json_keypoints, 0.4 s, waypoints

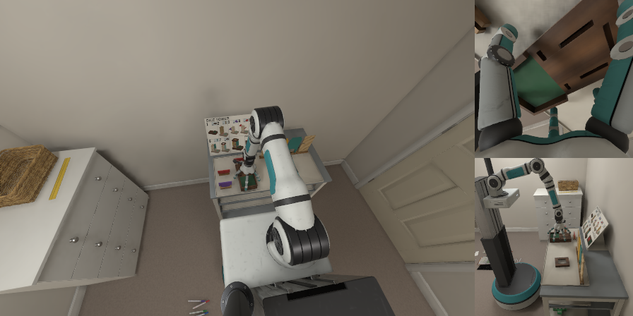R 551 23 52, 0 0 -100, 5 -100 0, 158, tips 0 -90 147, 109 -36 131, 53 73 147, -53 73 147, -109 -36 131. Base. Camera 15 176 1050, 57 -9 -82, -15 -99 0
{"arm": {"points": [551.2, 22.7, 171.6, 545.8, 111.8, 51.8, 555.4, -66.0, 51.5], "thumb": [0.0, -89.9, 146.6], "index": [109.4, -35.6, 130.8], "middle": [52.8, 72.8, 146.6], "ring": [-52.8, 72.8, 146.7], "little": [-109.4, -35.6, 130.8]}, "base": [0.0, 0.0, 0.000]}

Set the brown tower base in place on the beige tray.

{"arm": {"points": [551.0, 22.5, 159.7, 546.0, 111.6, 39.8, 555.7, -66.2, 39.6], "thumb": [0.0, -88.4, 146.7], "index": [111.5, -36.3, 128.7], "middle": [52.8, 72.7, 146.7], "little": [-111.5, -36.3, 128.7]}}
